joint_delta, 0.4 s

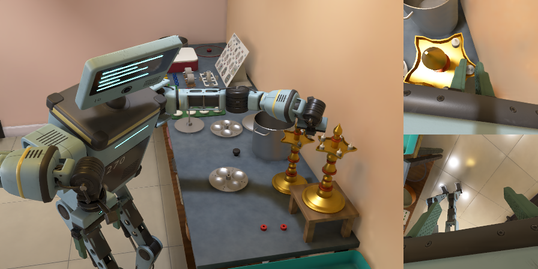R joints 16 122 21 118 123 -85 35, 373 -374 383, 0 0 -100, 0 -100 0, 110. L joints 114 37 -82 39 -132 104 99, 611 574 293, -16 57 -80, 97 26 0, 16. Torso joints 437. Base. Camera 994 -837 1169, -46 71 -54, 84 55 0

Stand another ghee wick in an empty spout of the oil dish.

L479502501500502482511499 B500500500
